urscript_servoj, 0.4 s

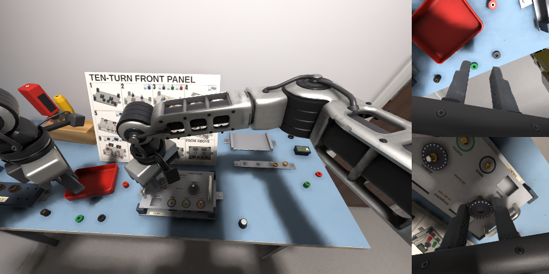R joints 84 -7 -96 88 -96 84 40, 334 120 80, 0 0 -100, -82 57 0, 32. L joints 103 84 -106 134 -91 87 9, 300 311 132, 0 0 -100, -65 -76 0, 28. Torso joints 447. Base. Head 0 46. Camera 121 0 472, 70 0 -72, 0 -100 0
servoj([1.4687, -0.1180, -1.6773, 1.5396, -1.6711, 1.4726, 0.7021]) # right
rq_move(181) # right
servoj([1.8016, 1.4728, -1.8541, 2.3410, -1.5950, 1.5182, 0.1534]) # left
rq_move(189) # left
set_torso([0.447])
set_base([0.000, 0.000, 0.0000])
set_head([0.0017, 0.7978])

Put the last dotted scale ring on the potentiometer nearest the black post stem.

servoj([1.4661, -0.1179, -1.6797, 1.5415, -1.6766, 1.4668, 0.7038]) # right
rq_move(254) # right
servoj([1.8015, 1.4738, -1.8541, 2.3408, -1.5947, 1.5174, 0.1525]) # left
set_base([0.000, 0.000, -0.0002])
